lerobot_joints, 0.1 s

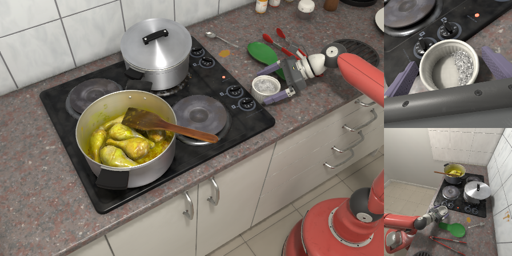R joints 14 -10 -23 96 47 62 114, 482 -160 938, 81 25 -53, 29 -96 0, 110. Torso joints 183. Camera 516 722 1785, 14 -61 -78, -97 -23 0
{"j1.pos": 14.3, "j2.pos": -9.8, "j3.pos": -22.8, "j4.pos": 95.5, "j5.pos": 46.9, "j6.pos": 62.2, "j7.pos": 114.3, "grip.pos": 100, "t1.pos": 182.8}

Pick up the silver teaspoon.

{"j1.pos": 14.7, "j2.pos": -9.4, "j3.pos": -22.9, "j4.pos": 91.0, "j5.pos": 45.9, "j6.pos": 65.5, "j7.pos": 117.2, "grip.pos": 100, "t1.pos": 182.9}
